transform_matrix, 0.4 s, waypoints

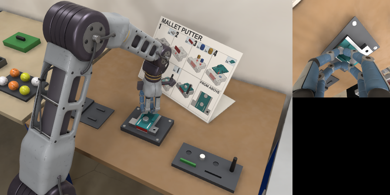R 800 -39 74, -8 9 -99, -72 -70 0, 7, tips 19 -11 145, 18 12 146, -18 5 144, -18 -6 143. Base. Camera 108 -420 842, 65 36 -67, 48 -88 -1
matrix: 0.691 -0.718 -0.085 0.800 -0.712 -0.696 0.091 -0.039 -0.124 -0.002 -0.992 0.074; gripper: 0.007; thumb: 0.019 -0.011 0.145; index: 0.018 0.012 0.146; middle: -0.018 0.005 0.144; ring: -0.018 -0.006 0.143
base: 0.000 0.000 0.000

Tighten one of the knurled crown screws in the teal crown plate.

matrix: -0.021 -1.000 0.005 0.811 -0.991 0.022 0.135 -0.033 -0.135 -0.002 -0.991 0.073; gripper: 0.000; thumb: 0.019 -0.003 0.142; index: 0.018 -0.002 0.140; middle: -0.018 -0.003 0.140; ring: -0.018 0.001 0.140
